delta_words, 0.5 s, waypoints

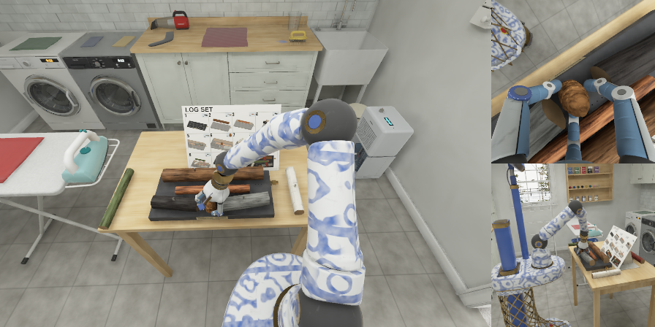R -135 711 407, -32 95 -4, -50 -14 85, 41, tips 0 -28 146, 24 13 146, -24 15 145. Base. Head -2 49. Camera 770, 0 75 66, 100 0 0

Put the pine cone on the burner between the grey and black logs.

R right 2 up 51 away 2 tipaway 0 open 10t500493501i508505501m495502501 B500500500 E499500
